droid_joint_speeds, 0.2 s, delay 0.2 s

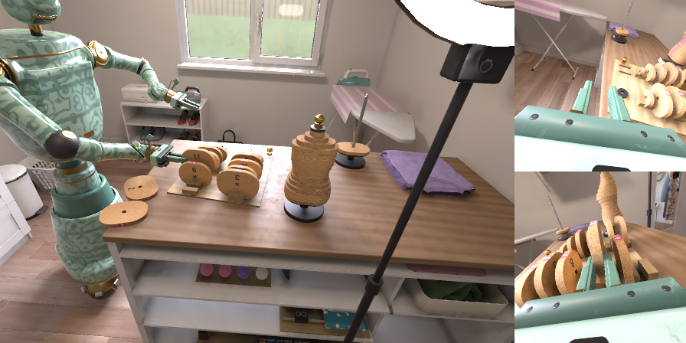R joints 65 13 -105 79 -6 -94 -36, 609 -39 898, 100 0 -2, 0 -100 0, 15. L joints 24 73 -46 129 4 -67 -71, 506 357 975, 93 12 -34, 13 -99 1, 29. Torso joints 333. Base. Camera 1053 -909 1443, -14 84 -53, 98 19 5

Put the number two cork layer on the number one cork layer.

[-0.05, -0.01, -0.05, -0.08, -0.08, 0.06, 0.07, 1.00, 0.00, 0.00, 0.00, 0.00, 0.00, 0.00, 0.00, 0.74, 0.000, 0.000, 0.000, 0.00]
